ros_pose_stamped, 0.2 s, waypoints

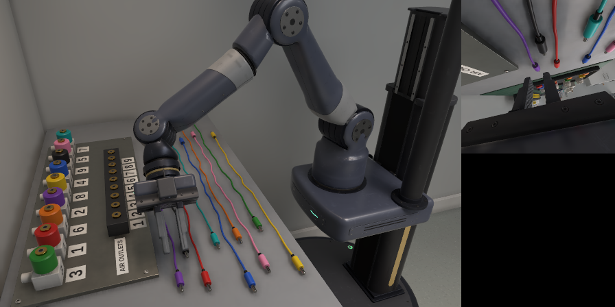R 568 258 48, 1 77 -64, -100 1 0, 21. Base. Camera 625 751 498, -27 -84 -48, -95 31 0
pose: {position: {x: 0.5678, y: 0.2576, z: 0.0479}, orientation: {x: -0.638, y: 0.644, z: 0.296, w: 0.301}}
gripper: {position: 0.0207}
base: {forward: 0.0000, left: 0.0000, turn_left: 0.000}

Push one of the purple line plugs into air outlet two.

pose: {position: {x: 0.5707, y: 0.2829, z: 0.0279}, orientation: {x: -0.640, y: 0.643, z: 0.296, w: 0.299}}
base: {forward: 0.0003, left: -0.0003, turn_left: 0.000}
